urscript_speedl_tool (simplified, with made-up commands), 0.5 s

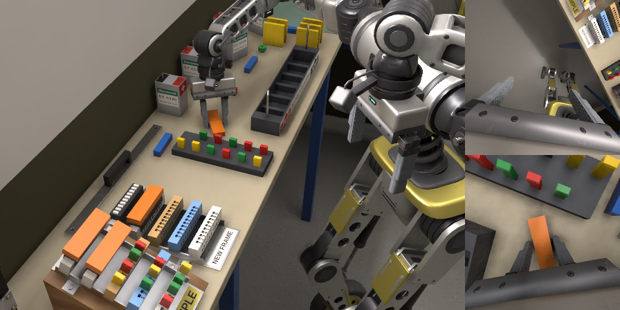R -49 859 1175, 5 98 -21, -97 0 -22, 41. L 206 514 608, 0 100 0, -32 0 95, 110. Base. Camera 1735, 0 64 77, 100 0 0

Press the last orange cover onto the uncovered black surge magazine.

right: speedl(in_tool([0.009, 0.002, -0.041, 0.00, 0.00, 0.00]), a=5)
right: rq_move(255)
left: speedl(in_tool([0.000, 0.000, 0.000, 0.00, 0.00, 0.00]), a=5)
left: rq_move(0)
set_base([0.000, 0.000, 0.000])
